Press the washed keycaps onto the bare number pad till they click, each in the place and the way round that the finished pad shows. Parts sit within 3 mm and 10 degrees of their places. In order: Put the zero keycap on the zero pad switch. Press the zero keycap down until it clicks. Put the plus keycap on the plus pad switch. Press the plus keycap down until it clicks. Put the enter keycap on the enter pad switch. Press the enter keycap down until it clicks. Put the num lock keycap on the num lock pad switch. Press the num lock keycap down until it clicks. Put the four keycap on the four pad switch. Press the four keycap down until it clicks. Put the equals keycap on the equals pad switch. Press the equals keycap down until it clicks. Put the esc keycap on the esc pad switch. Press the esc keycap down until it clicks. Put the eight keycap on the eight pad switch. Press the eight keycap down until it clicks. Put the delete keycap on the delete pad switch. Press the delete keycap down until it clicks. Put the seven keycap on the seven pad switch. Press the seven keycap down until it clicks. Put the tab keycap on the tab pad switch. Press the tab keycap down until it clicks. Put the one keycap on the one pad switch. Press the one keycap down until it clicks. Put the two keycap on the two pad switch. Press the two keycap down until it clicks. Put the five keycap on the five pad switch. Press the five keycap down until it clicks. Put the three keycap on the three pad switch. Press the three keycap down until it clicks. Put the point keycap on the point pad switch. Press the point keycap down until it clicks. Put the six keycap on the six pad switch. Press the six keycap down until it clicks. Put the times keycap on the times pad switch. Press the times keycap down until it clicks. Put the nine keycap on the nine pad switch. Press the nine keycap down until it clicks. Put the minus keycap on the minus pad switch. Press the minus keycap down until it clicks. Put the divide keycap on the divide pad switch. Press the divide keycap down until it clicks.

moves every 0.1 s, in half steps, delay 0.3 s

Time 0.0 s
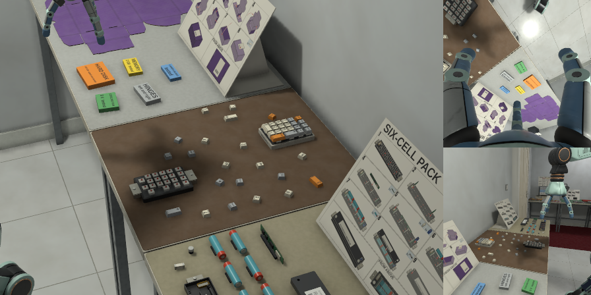C537 R420712653499600500429499571142t500418647i571541647m429541647e365637586

hold
B502499495
B506497483
B512493467
B518490453
B522488442
B524486435
B524486433
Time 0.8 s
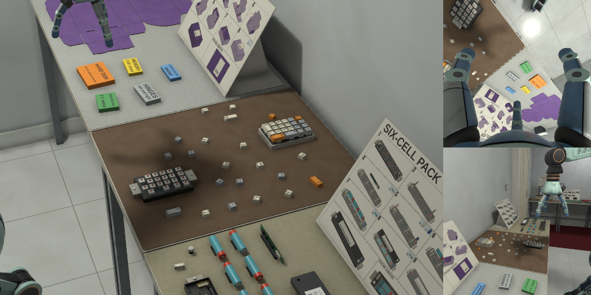C537 R429712649499600500435499576142t500418647i571541647m429541647e368637587

B523486435
B521487441
B518490451
B513494466
B507497482
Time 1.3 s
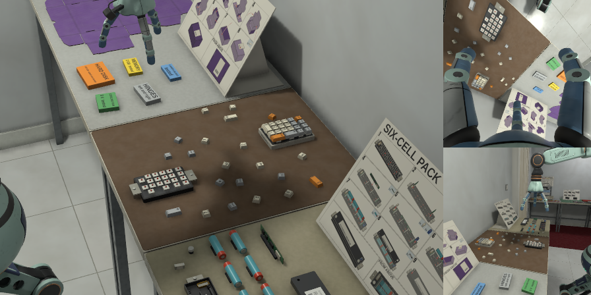C537 R459712632499600501455499589142t500418647i571541647m429541647e385637586

hold
hold
hold
hold
hold
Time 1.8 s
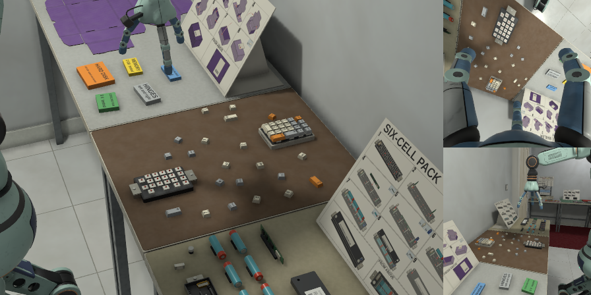C537 R469712624499600501463499593142t500418647i571541647m429541647e392637585

hold
hold
R504500500500512500500t500505500i496498500m504498500
R513502501499528498500
R522506502499544498500i496498500m504498500
R529512504500560500500t500502501i497498501m503498501
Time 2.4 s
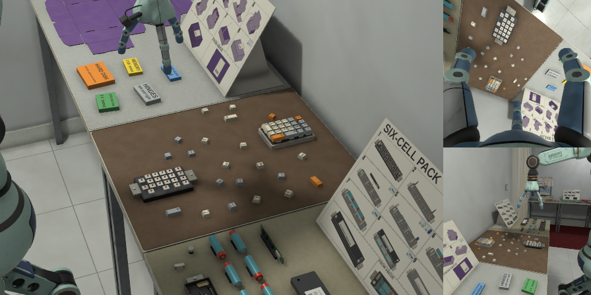C537 R469712624499600501463499593142t500418647i571541647m429541647e392637585

R536522503500574500500t500510503i486492504m514492504
R540530504500584500500t500502501i496497501m504497501
R540540504502586499500t500509501i487493502m513493502
R540550504501584497500t500498499i503502499m497502499
R536554503499576498500t500496498i507504497m493504497
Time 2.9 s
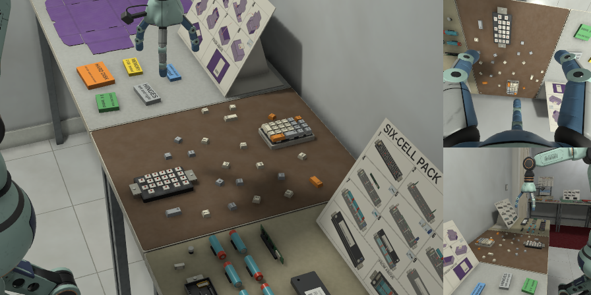C537 R476715625500600500511500599132t500425648i564537648m436537648e398639588

R531550503500564500500
R522536502502546499500
R513524501501528497500
R504512500499514498500
R500502500500504500500
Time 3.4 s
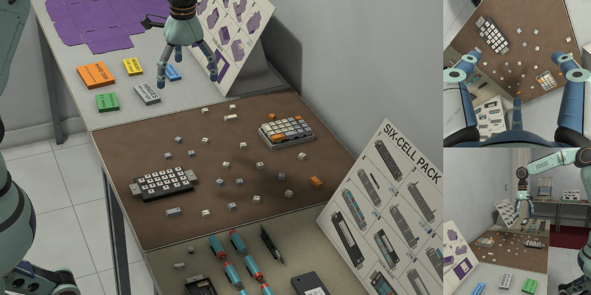C537 R486728626499600500575501566130t500426647i563536647m437536647e409643592

hold
R500500500
hold
R500508500e500508500
R500520500e500520500
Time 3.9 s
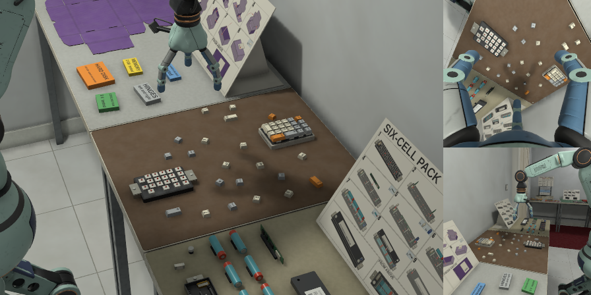C537 R487731626500600500583500555135t500424647i565538646m435538646e411644592

R498532501e500534500
R500542500e500540500
R500552500e503542501
R500550500e503542501
R500544500e503542501
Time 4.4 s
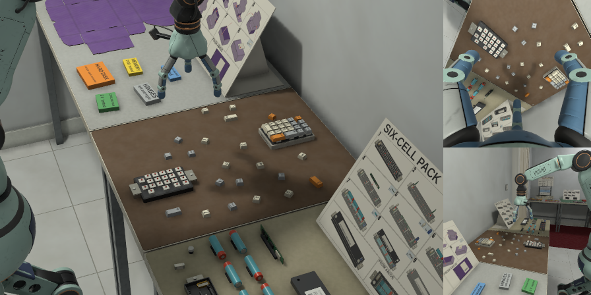C537 R487737626500600500583500555135t500424647i565538646m435538646e411648592

R500542500e503542501
R502542499e503540501
R502542499e503540501
R501542502e503540501
R501538502e500540500
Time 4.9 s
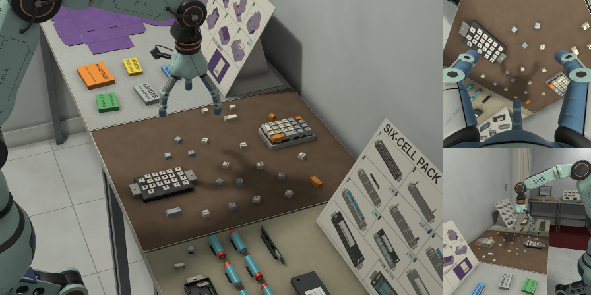C537 R488750626500600500583500555135t500424647i565538646m435538646e411660593

R500540500e500542500
R500542500e500542500
R500538500e499542498
R500524500e495538498
R497512499e495522498
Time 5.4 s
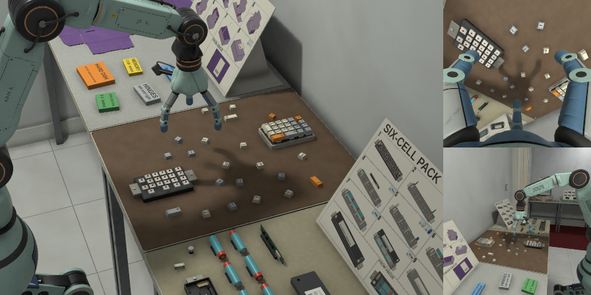C537 R488761626500600500583500555135t500424647i565538646m435538646e412671593

hold
R500500500
hold
hold
hold
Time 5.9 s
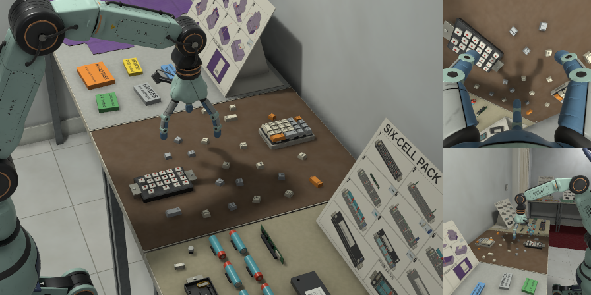C537 R487766626500600500583500555135t500424647i565538646m435538646e411679592

B505500500
B518500501
B534501501
B544501501
B544501501
B534501501
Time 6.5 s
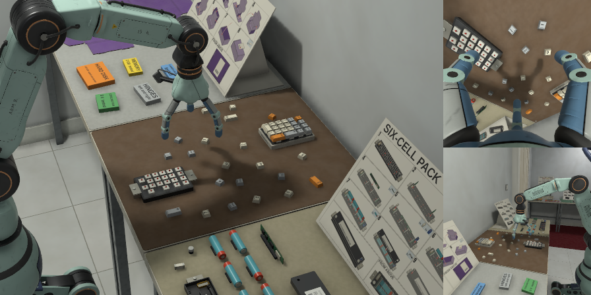C537 R489765627500600500583500556135t500424647i565538646m435538646e414678593

B519500500
hold
hold
R497498499
hold
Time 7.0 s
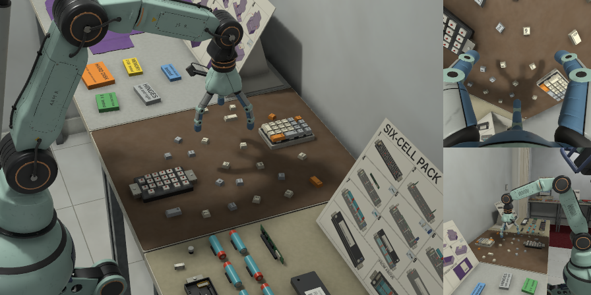C537 R509766635499600500583500556135t500424647i565538646m435538646e432679601

hold
hold
R503500501t500501500i498499500m502499500
R515504505500506500500t500513500i489494500m511494500
R529506508500516500500t500509502i490494503m510494503
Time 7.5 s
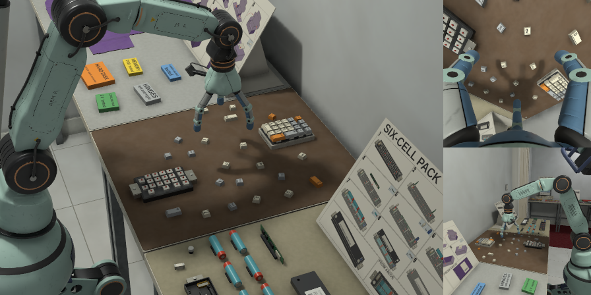C537 R508766635500600500583500556135t500424647i565538646m435538646e431678601

R551512515500526500500t500503500i497498500m503498500
R571516522500534500500t500502500i497498500m503498500
R588520529500542500500t500509501i483490500m517490500
R597520529499546498500t500500499i498499499m502499499
R599522531501548497500t500502499
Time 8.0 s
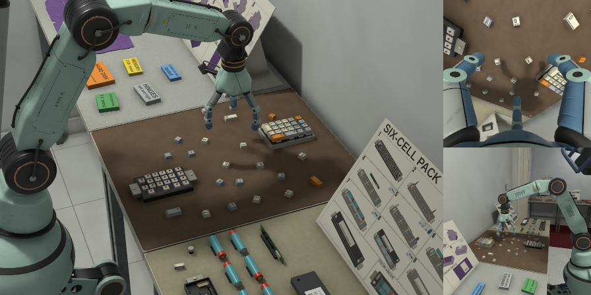C537 R516767638499600500590500543117t500432648i557533648m443533648e437682603

R599522531501548497500i507504499m493504499
R592518527501542497500
R575516523501534497500
R553512516499526498500
R532508511499516498500
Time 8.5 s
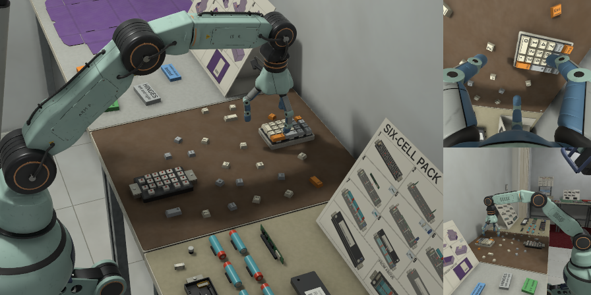C537 R543773646499600500600501500109t500437647i554531647m446531647e461703612

R515504505
hold
hold
hold
R495500504500494500500t500516500i490494500m510494500
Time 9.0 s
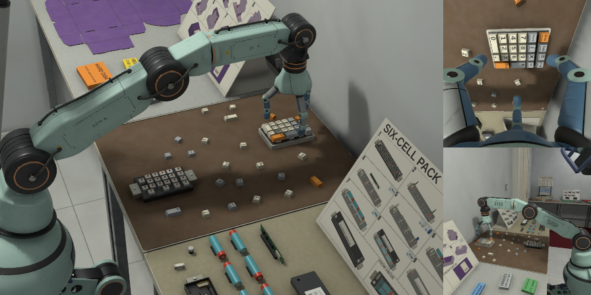C537 R553775649500600500599500484109t500437647i554531647m446531647e473723617

R488500509500488500500
R480502516500478500500t500513500i490494500m510494500
R473504519500470500500t500503500i490494500m510494500
R468504523500462500500i490494500m510494500
R465504526500458500500t500501500i490494500m510494500
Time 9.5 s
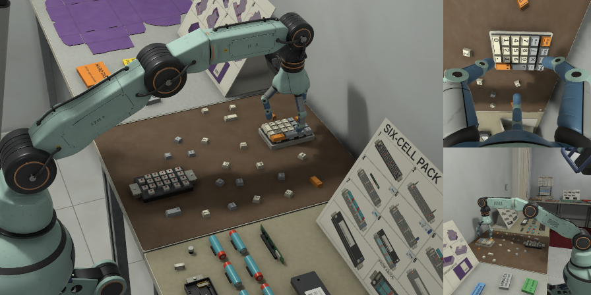C537 R551775650500600500600500491088t500451647i546526647m454527647e472721617

R463504527500458500500t500511500i489494500m511494500
R463504527501456502500t500512500i489494500m511494500
R463504527501456502500t500512500i489494500m511494500
R463504527500456500500t500513500i495497500m505497500
R462504529500456500500t500506500i496498500m504498500
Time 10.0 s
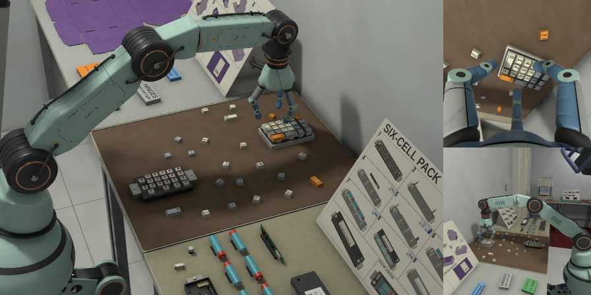C537 R542777657501600500596500528062t500458647i532518647m468518647e465710618

R463504527500458500500t500506500
R463506527498458501500t500502499i495497499m505497499
R463504527498456501500t500506498i491495497m509495497
R463506527501456502500t500501500i500500499m500500499
R463504527501456502500i502501501m498501501
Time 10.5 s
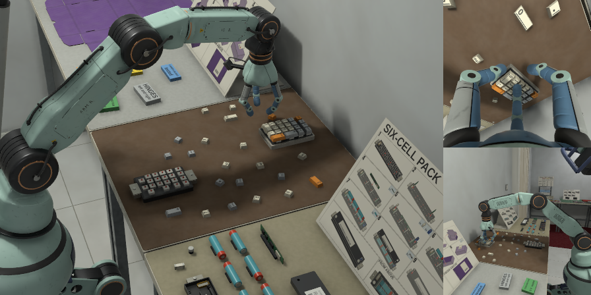C537 R532778665501600500576500565040t500471647i524514647m476514647e458704620

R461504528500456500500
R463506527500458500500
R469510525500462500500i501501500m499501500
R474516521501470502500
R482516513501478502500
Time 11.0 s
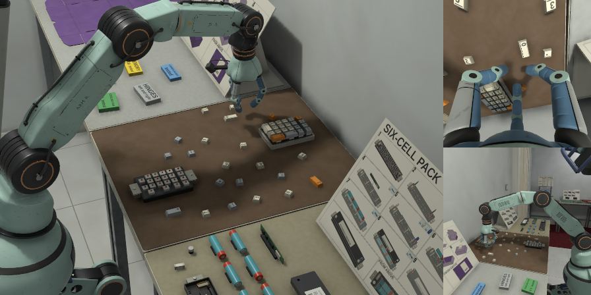C537 R521779672501600500542500591037t500473647i523513647m477513647e453699622

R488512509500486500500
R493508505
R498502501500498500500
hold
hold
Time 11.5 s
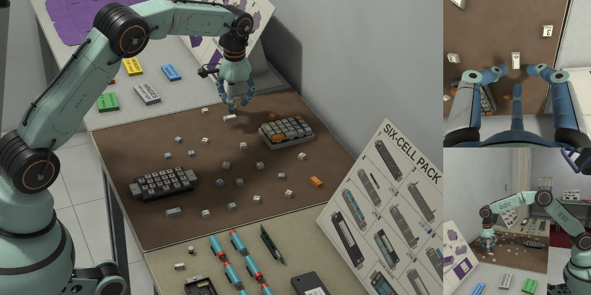C537 R516783676500600500521500598038t500473647i523514647m477514647e450698623

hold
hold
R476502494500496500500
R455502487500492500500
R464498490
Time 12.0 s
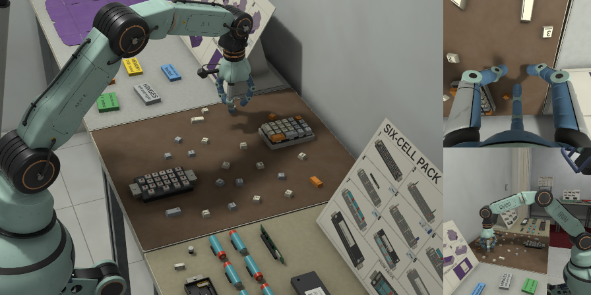C537 R516783676500600500520500598038t500473647i523514647m477514647e450698623

hold
hold
hold
R464494495500508500500
R428490491500516500500
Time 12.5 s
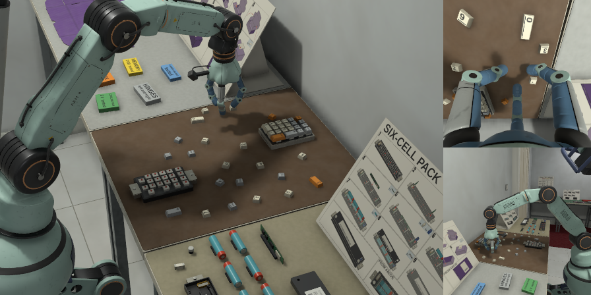C537 R509783675500600500517500599038t500473647i523514647m477514647e446693621

R419496490500518500500
R433506491500516500500
R462508495501510502500
hold
hold
